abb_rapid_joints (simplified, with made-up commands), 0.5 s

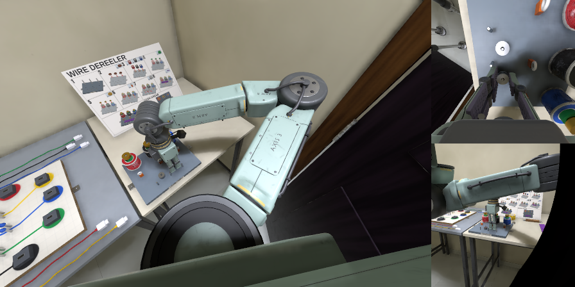R joints 50 103 -89 138 -80 81 144, 530 109 822, 0 0 -100, 84 55 0, 21. Torso joints 617. Base. Head -10 54. Camera 228 -12 1337, 58 -10 -81, -17 -99 0
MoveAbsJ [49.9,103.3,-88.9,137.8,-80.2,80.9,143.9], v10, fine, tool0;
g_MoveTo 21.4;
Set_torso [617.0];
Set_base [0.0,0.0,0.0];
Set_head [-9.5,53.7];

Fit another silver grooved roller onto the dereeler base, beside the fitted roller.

MoveAbsJ [49.7,102.8,-90.3,138.0,-81.6,80.3,144.2], v20, fine, tool0;
g_MoveTo 36.7;
